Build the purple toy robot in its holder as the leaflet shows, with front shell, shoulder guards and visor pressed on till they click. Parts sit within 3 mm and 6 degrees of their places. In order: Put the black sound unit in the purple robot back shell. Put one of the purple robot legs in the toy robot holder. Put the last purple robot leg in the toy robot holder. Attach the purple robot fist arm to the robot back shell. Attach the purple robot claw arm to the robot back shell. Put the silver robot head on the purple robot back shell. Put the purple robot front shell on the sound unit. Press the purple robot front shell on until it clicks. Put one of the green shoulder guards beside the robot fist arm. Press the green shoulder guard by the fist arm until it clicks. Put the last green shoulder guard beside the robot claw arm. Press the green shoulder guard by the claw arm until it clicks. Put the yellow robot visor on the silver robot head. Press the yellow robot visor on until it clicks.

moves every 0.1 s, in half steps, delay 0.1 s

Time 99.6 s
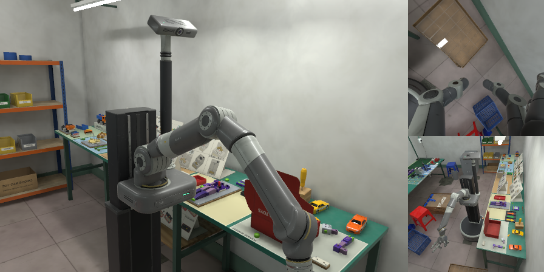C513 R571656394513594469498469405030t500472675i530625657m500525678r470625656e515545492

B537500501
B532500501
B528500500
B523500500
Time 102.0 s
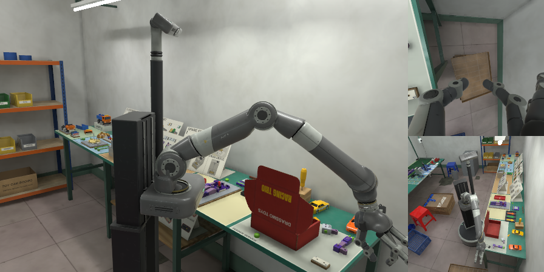C513 R660656487529594483556469423030t500472675i530625657m500525678r470625656e558545528

R500500498 B500500545
B500500536
R500500496 B500500525
B500500514
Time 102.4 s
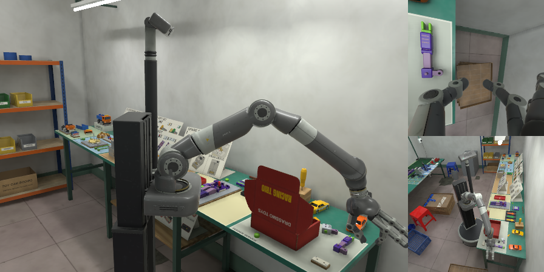C513 R665656513531594487566469431030t500472675i530625657m500525678r470625656e559545543

R498500494500502500500
hold
R500500500
hold
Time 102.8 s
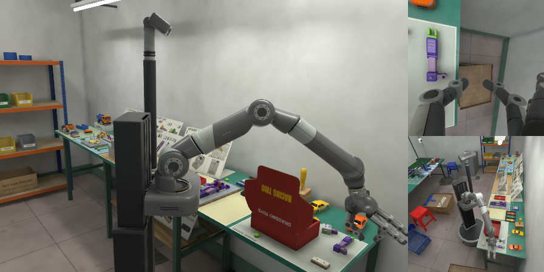C513 R665656516531594487566469432030t500472675i530625657m500525678r470625656e559545545

hold
R500492506502500502500t500496500m500504500
R499488516504502502500t500495500m500506500
R497494542508504505500
R495508570512504507500
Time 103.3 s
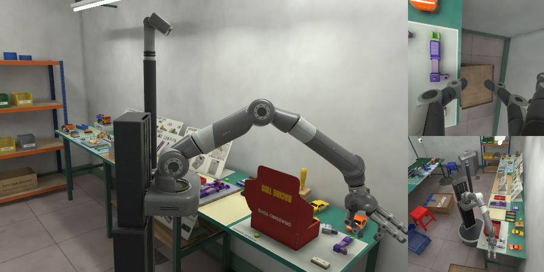C513 R665655518530595489566471430038t500469676i530625657m500529678r470625656e558545545

R496522588514504507500
R495530592514504507500
R494532586513504509500
R495534572512504507500
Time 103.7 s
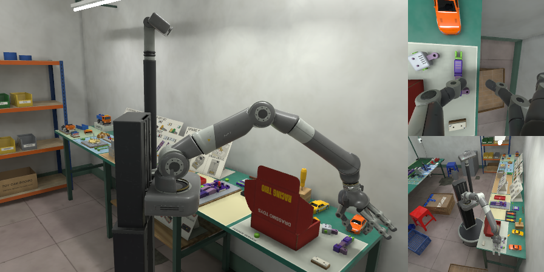C513 R664660538524597497565482426041t500467676i530625657m500531678r470625656e560547550

R499530546510502505500
R498524522506502502500
R500512506
R500504504
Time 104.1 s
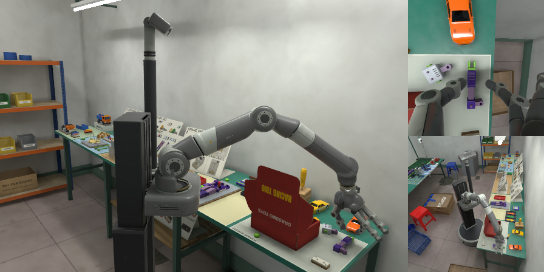C513 R663666546521598502563488424041t500467676i530625657m500531678r470625656e562552552

hold
hold
R498500498
R498500496
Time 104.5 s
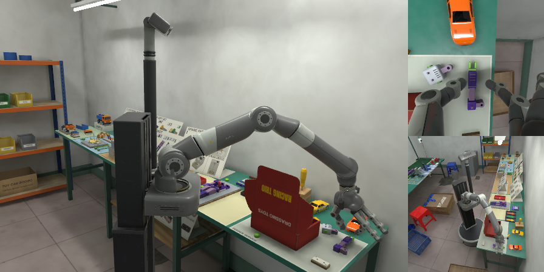C513 R663666547521598502563488424041t500467676i530625657m500531678r470625656e562552553

R498502498
R492508495502498502500
R486516493
R490522493
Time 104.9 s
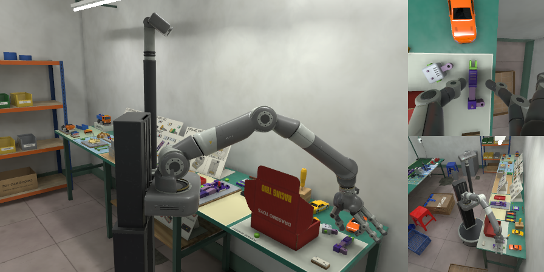C513 R662667546520598503564489424041t500467676i530625657m500531678r470625656e562552552

R498528500
R500532502
R500530500
R500522500
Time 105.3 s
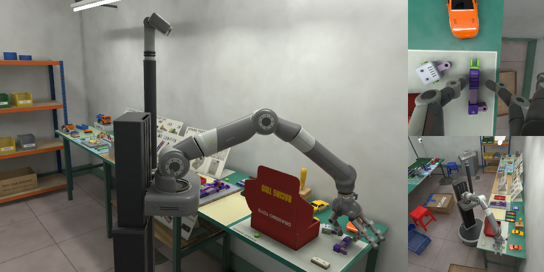C513 R661674546520598503564489424041t500467676i530625657m500531678r470625656e563555551

R498516500
R500508500
hold
hold
